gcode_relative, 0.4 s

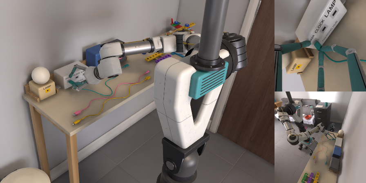R 675 -9 49, 77 15 -62, -61 -12 -78, 23, tips 0 -35 200, 6 7 198, -6 7 198. Base. Camera -318 578 831, 56 -59 -58, -68 -73 8

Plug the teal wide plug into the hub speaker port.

G91 G1 X9.8 Y1.0 Z4.9 A0.1 B-0.5 C0.0 S30.2
M100 (index) 4.9 1.0 2.8
M100 (middle) -13.1 -9.8 3.2
